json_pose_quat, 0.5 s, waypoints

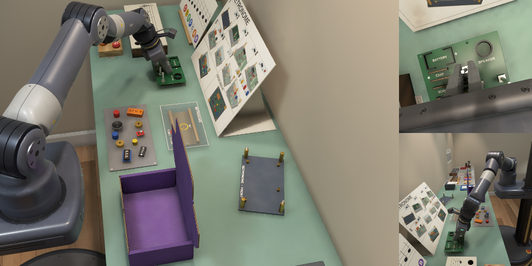R 478 570 38, 43 2 -90, 3 -100 0, 11. Base. Camera 290 -728 1054, 16 68 -71, 98 -21 3
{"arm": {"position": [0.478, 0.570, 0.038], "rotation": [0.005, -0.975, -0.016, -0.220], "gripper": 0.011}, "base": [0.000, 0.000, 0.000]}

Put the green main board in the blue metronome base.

{"arm": {"position": [0.472, 0.460, 0.102], "rotation": [-0.003, -0.975, 0.027, -0.221], "gripper": 0.000}}
